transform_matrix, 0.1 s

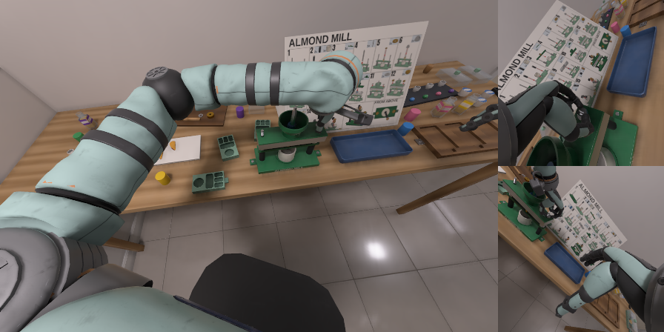R 443 -294 241, 0 0 -100, 92 39 0, 81, tips 13 -10 103, 20 88 104, 5 89 105. L 554 -48 130, 0 0 -100, -99 16 0, 7, tips 15 -24 91, 15 -51 91, 5 -38 54. Base. Head 17 46. Camera 172 22 469, 51 21 -84, 29 -96 -6
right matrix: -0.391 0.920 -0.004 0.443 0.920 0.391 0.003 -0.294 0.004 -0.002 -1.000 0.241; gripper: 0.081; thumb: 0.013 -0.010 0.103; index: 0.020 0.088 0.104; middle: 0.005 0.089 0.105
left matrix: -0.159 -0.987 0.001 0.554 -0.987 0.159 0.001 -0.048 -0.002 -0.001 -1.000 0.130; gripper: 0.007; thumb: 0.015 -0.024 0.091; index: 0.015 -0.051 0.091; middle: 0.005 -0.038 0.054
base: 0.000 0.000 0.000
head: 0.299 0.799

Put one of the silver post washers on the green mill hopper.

right matrix: -0.391 0.920 -0.004 0.443 0.920 0.391 0.002 -0.294 0.003 -0.003 -1.000 0.241; thumb: 0.013 -0.010 0.104
left matrix: -0.160 -0.987 0.000 0.554 -0.987 0.160 0.001 -0.048 -0.001 0.000 -1.000 0.124; gripper: 0.000; thumb: 0.016 -0.039 0.084; index: 0.017 -0.038 0.084
